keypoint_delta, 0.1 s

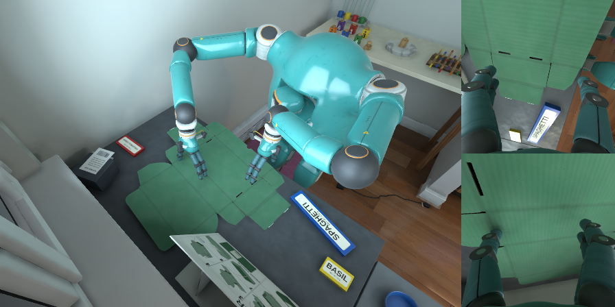R -155 786 594, -3 98 -19, 72 -12 -69, 126, tips 0 -70 147, 12 74 147, -12 74 147. L 123 745 550, -12 99 -13, 67 17 73, 126, tips 0 75 145, 12 -74 147, -12 -74 147. Base. Camera 838, 0 77 64, 100 -1 0

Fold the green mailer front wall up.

R502489500501495517506510521t500497499i500500500m500500500 L500501500500499500500499500 B500500500
